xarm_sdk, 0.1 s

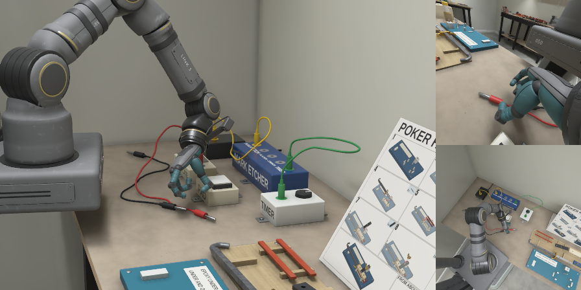R 366 42 42, 27 -44 -86, -85 -53 0, 27, tips 13 12 91, 13 67 91, 6 36 62. Base. Camera 222 -1377 558, 13 95 -27, 99 -13 1
arm.set_servo_cartesian([365.8, 41.6, 41.7, 179.9, -31.1, -57.7])
arm.set_gripper_position(282)
arm.move_thumb(12.7, 12.2, 90.7)
arm.move_index(13.1, 66.6, 91.3)
arm.move_middle(5.6, 36.5, 61.9)
base.move(0.0, 0.0, 0.0)

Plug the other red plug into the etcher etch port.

arm.set_servo_cartesian([372.8, 32.2, 20.9, 180.1, -27.4, -55.3])
arm.set_gripper_position(206)
arm.move_thumb(13.7, 16.8, 90.7)
arm.move_index(14.0, 62.0, 92.1)
arm.move_middle(5.5, 36.5, 62.0)
base.move(0.2, -0.2, 0.0)
